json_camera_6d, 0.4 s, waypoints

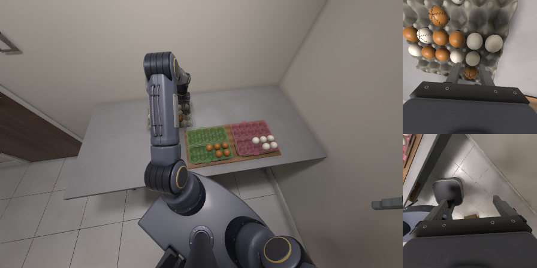R 528 223 345, 0 53 85, 82 49 -30, 110. L -147 -176 898, -21 55 81, 96 -1 26, 43. Base. Head 35 58. Camera 1567, 0 -53 -85
{"right": {"position": [0.528, 0.223, 0.345], "rotation": [0.574, -0.695, 0.433, 0.819, 0.488, -0.302], "gripper": 0.110}, "left": {"position": [-0.147, -0.176, 0.898], "rotation": [-0.153, -0.838, 0.524, 0.965, -0.011, 0.263], "gripper": 0.043}, "base": [0.000, 0.000, 0.000], "head": [0.611, 1.013]}

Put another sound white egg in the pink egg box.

{"right": {"position": [0.528, 0.223, 0.345], "rotation": [0.574, -0.696, 0.433, 0.819, 0.488, -0.302], "gripper": 0.110}, "left": {"position": [-0.149, -0.159, 0.934], "rotation": [-0.157, -0.839, 0.520, 0.962, -0.010, 0.273], "gripper": 0.043}, "base": [0.000, 0.000, 0.000], "head": [0.610, 1.013]}
